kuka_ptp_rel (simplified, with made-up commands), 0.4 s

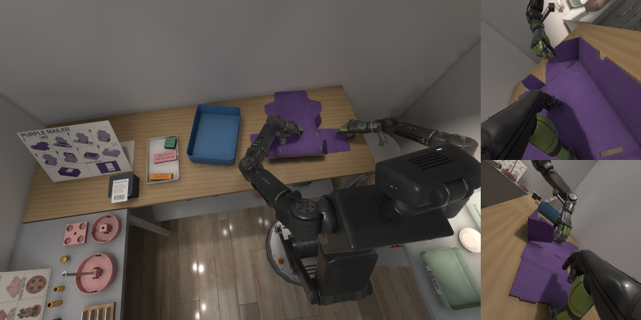R joints 63 52 -97 74 -19 38 75, 503 -206 23, 14 36 -92, 30 87 39, 43, tips 14 6 116, 15 85 117, 6 43 75, -10 40 66, -22 39 60. L joints 57 26 -70 64 94 -57 -64, 539 78 14, 7 -2 -100, -7 100 -2, 96, tips 13 10 123, 20 -99 126, 4 -104 124, -12 -102 122, -28 -101 104. Torso joints 460. Base. Camera -62 403 1130, 41 -3 -91, -14 -99 -3

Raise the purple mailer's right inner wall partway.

R: PTP_REL {A1 2.26, A2 0.23, A3 -2.06, A4 0.53, A5 0.28, A6 1.25, A7 -0.19}
R: GRIP(25.9)
R: SET_thumb({thumb_x 1.1, thumb_y 2.5, thumb_z -1.1})
L: PTP_REL {A1 0.02, A2 0.06, A3 -0.03, A4 0.17, A5 -0.05, A6 0.02, A7 0.14}
L: GRIP(93.2)
SET_base({forward 0.0, left 0.0, turn_left 0.06})
